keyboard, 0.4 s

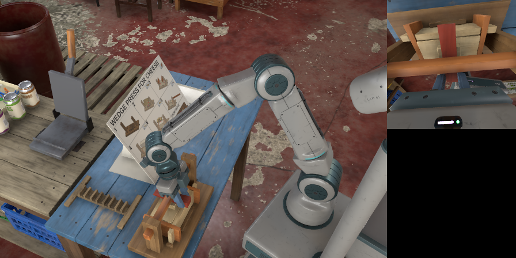R -34 951 638, 28 95 -12, 40 0 92, 27. Base. Camera 1888, 0 71 70, 100 0 0

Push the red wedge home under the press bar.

> r1 w1 z15
